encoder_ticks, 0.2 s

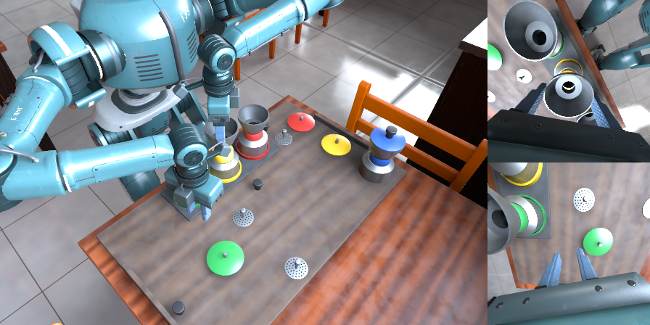R joints 97 47 -100 116 -87 84 -37, 404 -172 123, -1 0 -100, 97 26 -1, 31. L joints 111 16 -99 121 -74 78 -32, 292 3 175, 0 0 -100, -72 70 0, 82. Torso joints 333. Base. Camera 785 -415 793, -46 46 -76, 71 70 0
3156,2580,908,3362,1057,2999,1628,31,3307,2228,926,3425,1207,2933,1679,82,333,0,0,2048

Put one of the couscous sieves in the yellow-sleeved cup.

3140,2467,895,3292,1047,2975,1744,31,3302,2228,921,3426,1201,2929,1680,72,334,0,0,2048
